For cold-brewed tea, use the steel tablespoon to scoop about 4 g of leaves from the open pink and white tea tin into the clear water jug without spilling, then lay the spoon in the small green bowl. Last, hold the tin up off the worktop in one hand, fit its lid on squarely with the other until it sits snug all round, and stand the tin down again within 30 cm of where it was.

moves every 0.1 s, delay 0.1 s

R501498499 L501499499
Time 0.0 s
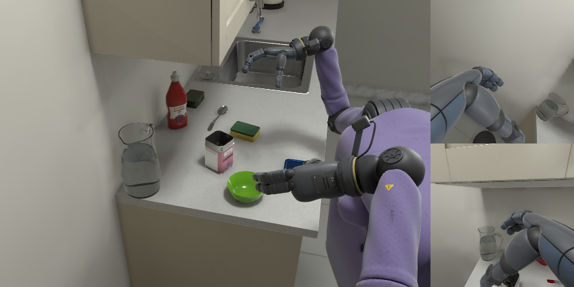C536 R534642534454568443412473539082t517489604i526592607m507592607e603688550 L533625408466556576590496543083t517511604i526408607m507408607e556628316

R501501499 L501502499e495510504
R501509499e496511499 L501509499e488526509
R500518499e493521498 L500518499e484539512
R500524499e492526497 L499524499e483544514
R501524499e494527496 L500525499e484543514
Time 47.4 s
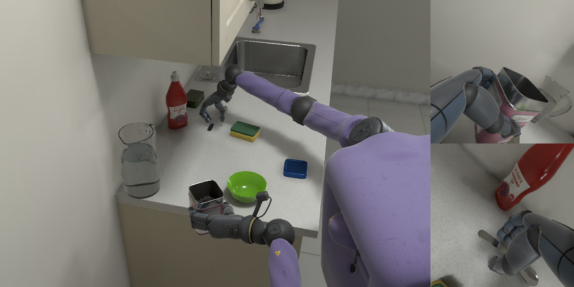C536 R501723604517598499407517533038t517513605i526567606m507567606e573681553 L497693455461529587591500541067t516500606i526417606m507417606e548702355

R502502498
R502502499
R502503499
R502502498
R501502498
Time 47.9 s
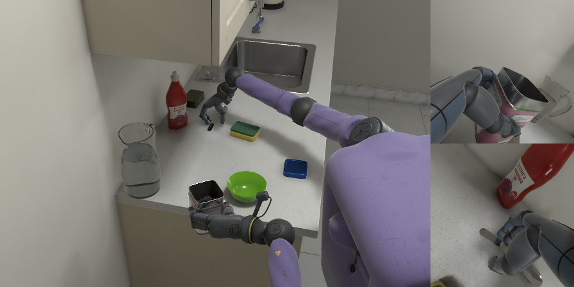C536 R501726604517598499407517533038t517513605i526567606m507567606e573682553 L497693455461529587591500541067t516500606i526417606m507417606e548702355

R501502498
R502503498
R502498498
hold
hold
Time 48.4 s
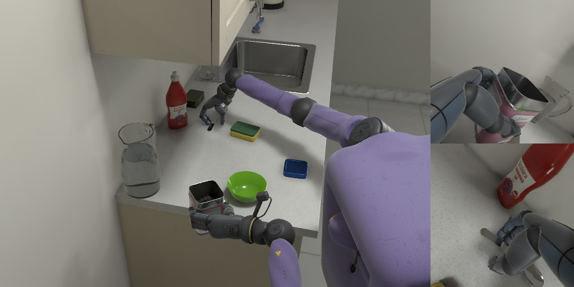C536 R501726604517599498407517533037t517513605i526567606m507567606e573683553 L497693455461529587591500541067t516500606i526417606m507417606e548702355

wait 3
Rt500505500i500496500m500495500
R502499498499500500500
R502500498t500505500i500495500
R502500498t500504500i500496500m500496500
Rt500504500i500496500m500496500
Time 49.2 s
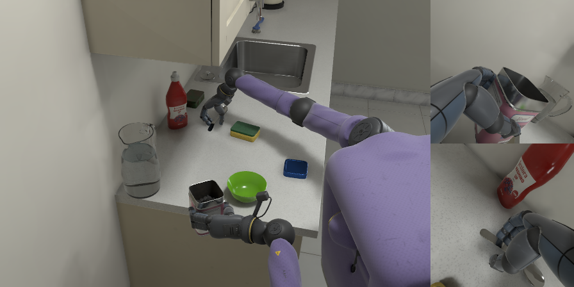C536 R501726604517598498407517533029t517518606i526562606m507562606e572682553 L497693455461529587591500541067t516500606i526417606m507417606e548702355

Rt500504500i500496500m500496500
Rt500504500i500496500m500496500
Rt500504500i500496500m500496500
Rt500504500i500496500m500496500
Rt500504500i500496501m500496501
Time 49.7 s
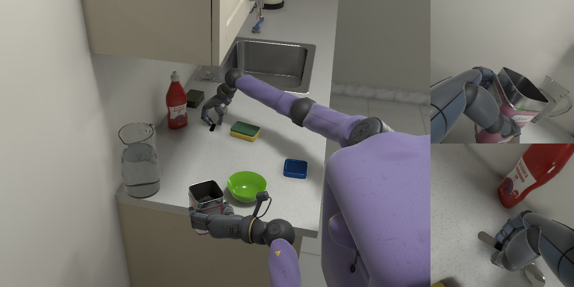C536 R501727604517598498407517533017t517523606i526556606m507556606e572682553 L497693455461529587591500541067t516500606i526417606m507417606e548702355

R502499499500500501500t500504500i500496501m500496501
Rt500504500i500496500m500496500
Rt500499500i500501500m500494500
R502499498t500507498i500496498m500497499
Rt502519493i500489494m500494497
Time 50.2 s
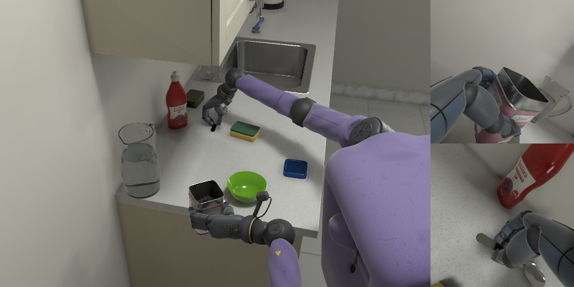C536 R501727604516599497407516533011t517525606i526552607m507552607e573683553 L497693454461529587591500541067t516500606i526417606m507417606e548702355

Rt503530487i500482490m500490495
Rt504531485i500481489m500489495
Rt503521489i500483491
Rm500491497
Rm500491496
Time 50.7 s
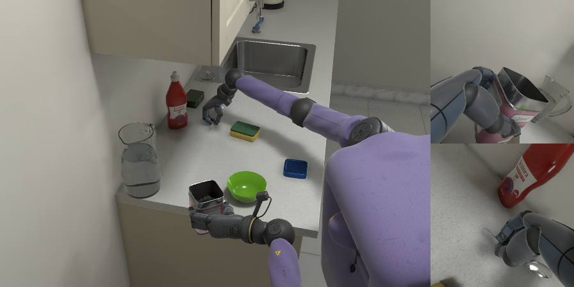C536 R501727604517599497407517533000t518536603i526547605m507547605e573683553 L497693455461529587591500541067t516500606i526417606m507417606e548702355

Rt502521489
hold
hold
R502494499
R502489499
R502482498
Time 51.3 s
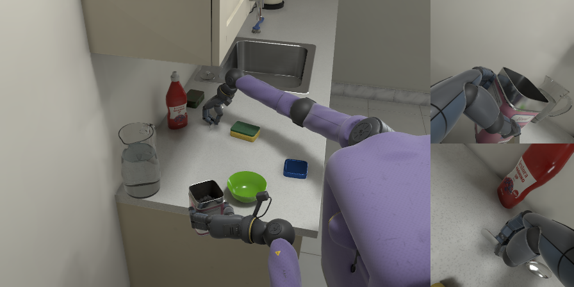C536 R501726604517599497407516533000t517535603i526547605m507547605e573683553 L497693455461529587591500541067t516500606i526417606m507417606e548702355

R502476497501500500500
R501472495503499499500
R500472492505498498500
R497474487508497496500
R494478482512496495500
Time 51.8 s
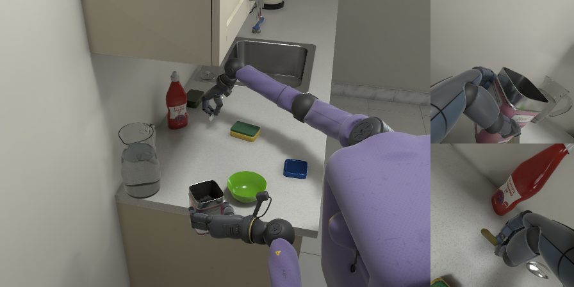C536 R500715603518598502407516532000t517535603i526547605m507547605e574679554 L497693455461529587591500541067t516500606i526417606m507417606e548702355

R493482477515495495500
R493485474516494495500t502521490m500490495
R492487472517493496500
R492487471517492497500
R493488469517492498500
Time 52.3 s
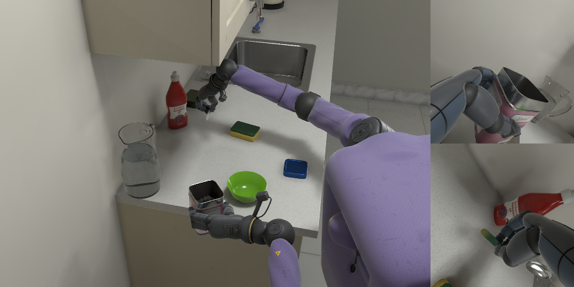C536 R496706592525592530405516527000t517535604i526546605m507546605e577679556 L497693455461529587591500541067t516500606i526417606m507417606e548702355

R493489467516491500500
R493490465516490502500
R494490465516489503500
R495490464515489504500
R495491463513488504500
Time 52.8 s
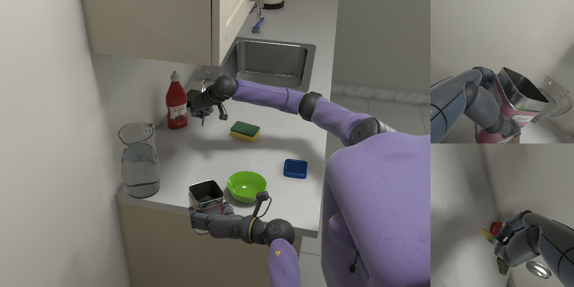C536 R491700575515578561401509514000t517535604i526546605m507546605e579679556 L497693455461529587591500541067t516500606i526417606m507417606e548702355

R495492462512487504500
R496492462512486505500
R497492462511485506500
R497492463510485506500i500484491m500490494
R497492464509484506500
